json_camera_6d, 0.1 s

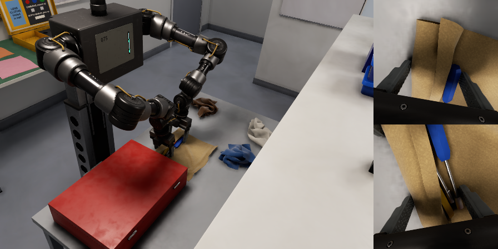R -109 122 1362, 2 71 71, 83 39 -41, 80. L -50 62 1448, -16 86 49, 83 39 -41, 83. Base. Camera 941, 7 -80 -60
{"right": {"position": [-0.109, 0.122, 1.362], "rotation": [0.563, -0.592, 0.577, 0.826, 0.386, -0.410], "gripper": 0.080}, "left": {"position": [-0.050, 0.062, 1.448], "rotation": [0.541, -0.338, 0.770, 0.826, 0.388, -0.409], "gripper": 0.083}, "base": [0.000, 0.000, 0.000]}

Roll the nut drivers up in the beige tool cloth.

{"right": {"position": [-0.111, 0.121, 1.363], "rotation": [0.562, -0.592, 0.578, 0.827, 0.384, -0.411], "gripper": 0.073}, "left": {"position": [-0.052, 0.060, 1.448], "rotation": [0.541, -0.338, 0.770, 0.826, 0.387, -0.410], "gripper": 0.077}, "base": [0.000, 0.000, -0.001]}
